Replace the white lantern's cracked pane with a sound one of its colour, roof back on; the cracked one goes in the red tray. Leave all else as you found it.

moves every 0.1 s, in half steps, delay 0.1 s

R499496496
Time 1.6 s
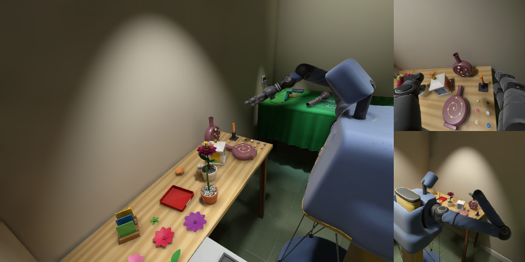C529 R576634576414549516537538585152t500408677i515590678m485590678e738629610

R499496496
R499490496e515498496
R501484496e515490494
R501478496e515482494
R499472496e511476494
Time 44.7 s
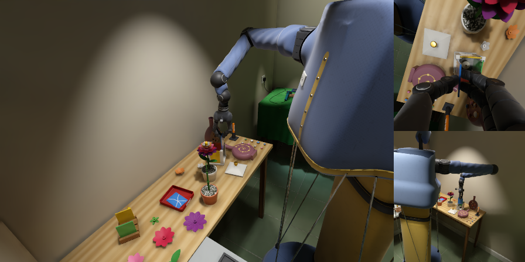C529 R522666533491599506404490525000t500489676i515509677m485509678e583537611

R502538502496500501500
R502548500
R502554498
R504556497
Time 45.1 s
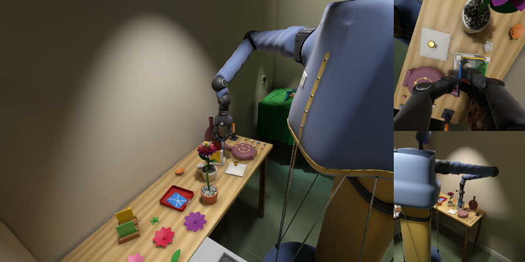C529 R522675534490599502404490525000t500489676i515509677m485509678e587543612

R504550497
R504538497
R502528498
R502518498e498504498
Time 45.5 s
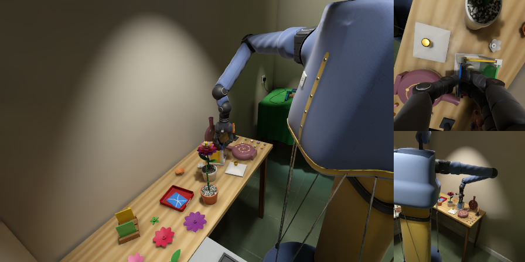C529 R522686534490600502404490525000t500489676i515509677m485509678e583547611

R502510498e500500500
hold
hold
hold
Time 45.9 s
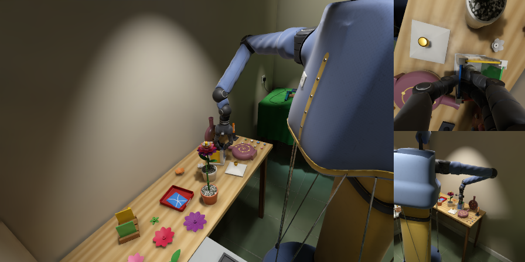C529 R522690534490599502404490525000t500489676i515509677m485509678e582548610

Rt500520490i500483492m500483493
Rt500507497i500494498m500494498
R502496498t500499500i500501500m500501500
R502492498t500498500i500502500m500502500
R502480498t500497500i500503500m500503500
R501464496t500501499i500499499m500499499
R503450495500502502500t500496500i500504500m500504500
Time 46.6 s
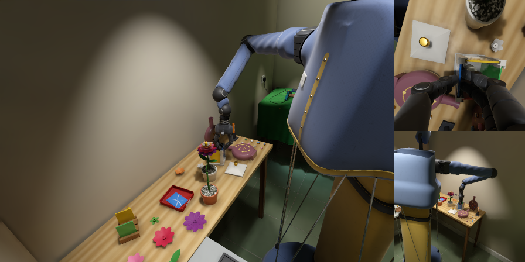C529 R522688534490599502404490525003t500486677i515512678m485512678e583547610

R507444493500504502500t500488500i500513500m500513500
R519450479498514511500t500481500i500519500m500520500
R533462464495526519500t500485500i500516500m500516500
R547480452490536528500t500491500
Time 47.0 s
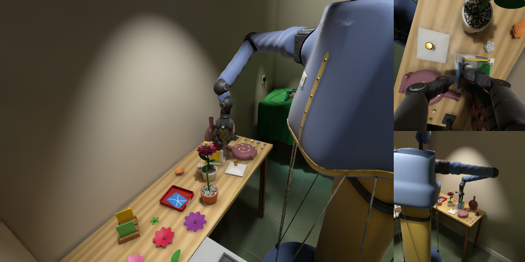C529 R524677532486599502406486531023t500476676i515522678m485522678e590545612

R554496445485540533500
R547504454484534529500
R533506466487526522500
R524506472489522518500
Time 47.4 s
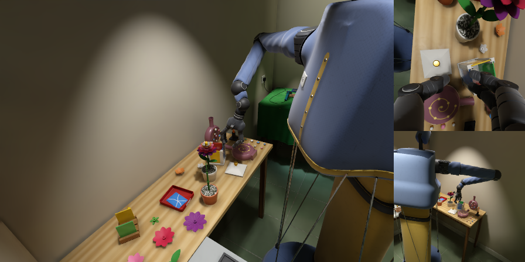C529 R533676521466594499422472556041t500467676i515531678m485531678e606548614

R524508472489520518500
R524510474489518518500
R523510478488516516500
R520510483490514514500
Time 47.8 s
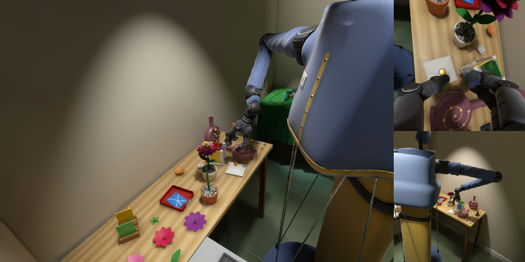C529 R538678515454589498436468570042t500467676i515531678m485531678e615550614

R515512481490512514500
R515514479488512516500e481528497
R517514481490514516500e467544493
R516522483490516516500
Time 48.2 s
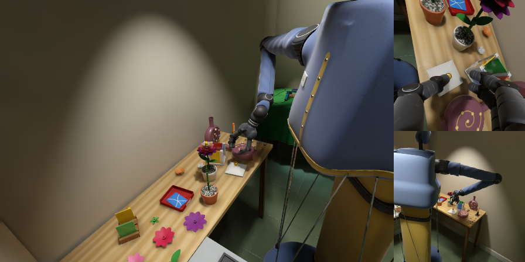C529 R541680511446584496446469579042t500467676i515531678m485531678e613555614

R517536479488516516500
R513542480488514516500
R504540485494508511500e479562483
R497534492e496534490
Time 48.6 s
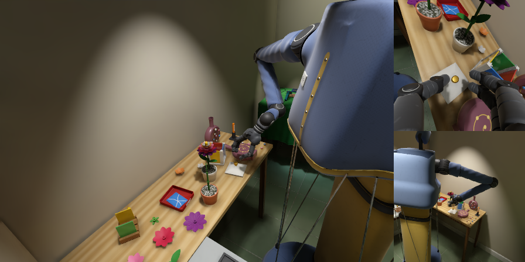C529 R544687507437578495459472587042t500467676i515531678m485531678e603571610

R497518496e504510497
Re506498501
hold
hold
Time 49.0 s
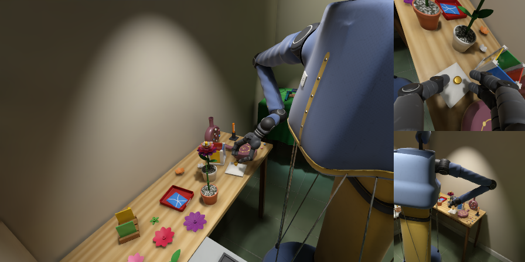C529 R543692506435576496461472587042t500467676i515531678m485531678e602577609

R495510497t500504500i500496500m500496500
R491526497500498500500t500502500i500499500m500498500e506494499
R489532498500496500500t500503500i500498500m500497500e515500496
R491532497500496500500t500502500i500499500m500498500e515506496
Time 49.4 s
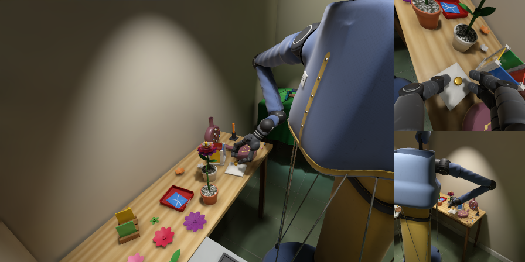C529 R541695506435576495460471587037t500469676i515529678m485529678e602577608

R491530495t500506498i500495499m500495498e508508499
R493522497t500501500i500499500m500499500
R495510497t500504499i500497499m500496499
Rt500498501i500501501m500502501
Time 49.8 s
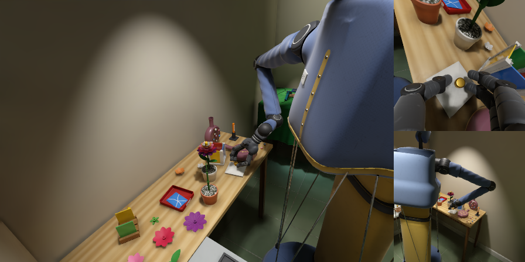C529 R539702506435576494459472586031t500473675i515527677m485526677e603580607

hold
Rt500502501i500498501m500498501
Rt500511500i500489500m500489500
Rt500511500i500488500m500488500
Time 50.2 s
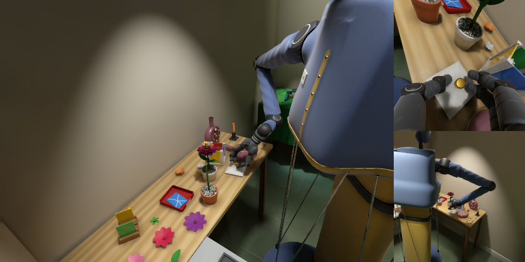C529 R539702506436576494459472586030t500474676i515526678m485526678e602580607

Rt500502499i500498499m500498499
Rt500502498i500499498m500498498
Rt500506497i500498498m500495497
Rt500508497i500495498m500494498
Rt500508497i500495499m500493498
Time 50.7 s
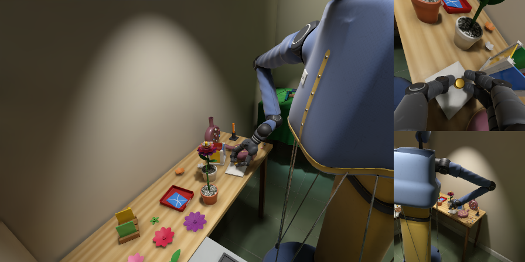C529 R539702506436576494459472586017t500480675i515519677m485520677e602580607

Ri500496499m500492498
Rt500507498
hold
R502496498m500491498
R502486498i500499500
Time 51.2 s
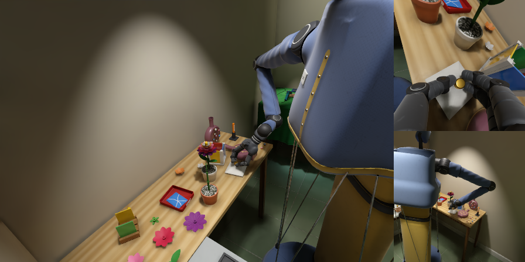C529 R539702506436576494459472586013t500482675i515514675m485520678e602580607

R502474498m500490497
R504460497t500507498i500498500
R503450495
R502456498
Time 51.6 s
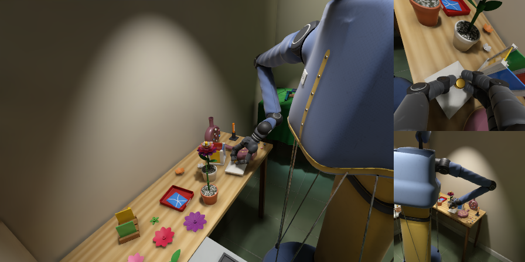C529 R539697506436576494459472587012t500482675i515513675m485520678e605578608

R500470498
R500484498500500502500t500508497i500499500m500489496
hold
hold
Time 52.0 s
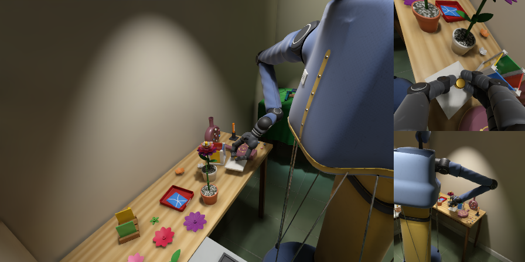C529 R539691506435576494459471586011t500482676i515511675m485520678e607574610

hold
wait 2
R504498497
hold
hold
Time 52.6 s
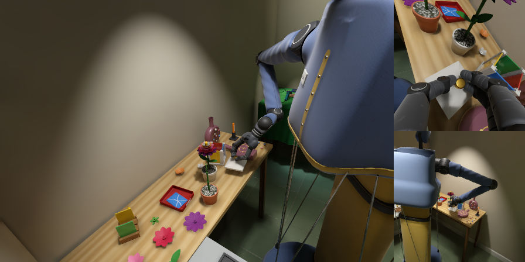C529 R539691506435576494459471586011t500482676i515511675m485520678e607574609

hold
R506478501
R509456507
R513436520502496500500
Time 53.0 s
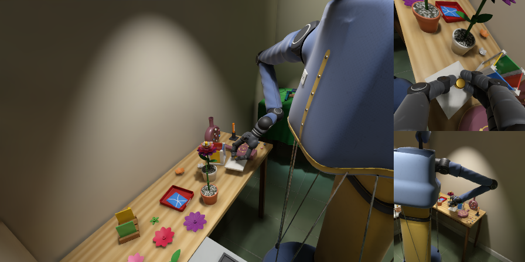C529 R539689507435576494459471586011t500482676i515511675m485520678e608573610

R511422531502492500500
R496420539500490500500
R481424544500490500500
R463430548500490500500
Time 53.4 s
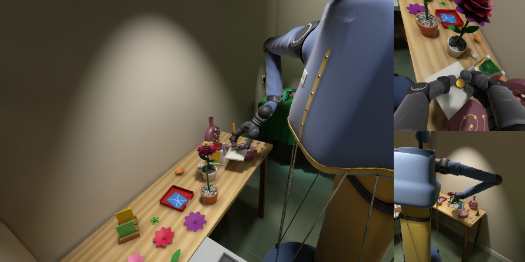C529 R540674513436576492455470584011t500482676i515511675m485520678e623553614

R440434554500490500500
R420452559502490500500e556450495
R408480559502490500500e518488497
R407506553502492500500e482510503
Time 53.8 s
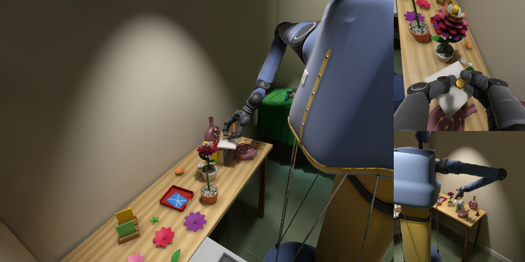C529 R529662525436576489449469580011t500482676i515511675m485520678e638536614

R423528540502496500500
R451538524
R481534509
R500522498
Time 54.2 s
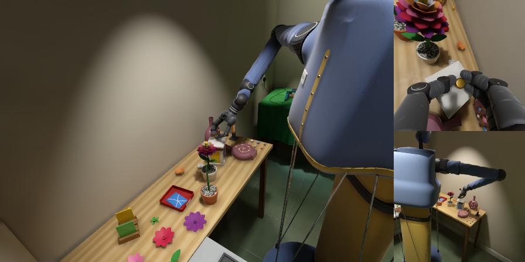C529 R512667535437577487446469578011t500483676i515511675m485520678e631540614

R505508495
hold
R502498498
hold
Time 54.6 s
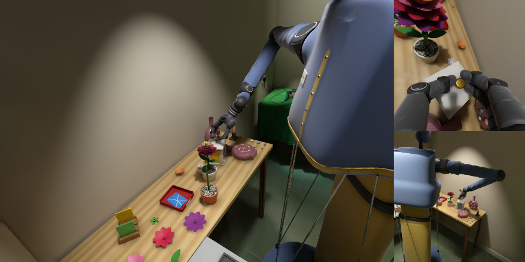C529 R512670535437576487446469578011t500483676i515511675m485520678e629541614

hold
R502500498500498500500m500488496
R502504498
R502506500500498500500
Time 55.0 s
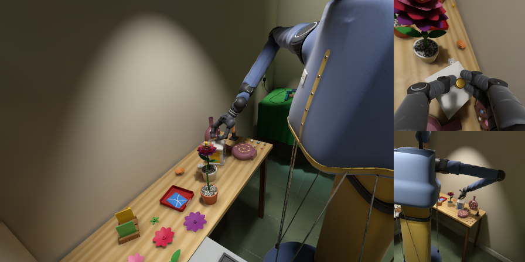C529 R511671535437576487445469578011t500483676i515511675m485520678e628542614

R502506500
R502506498
R502506498
R502508498
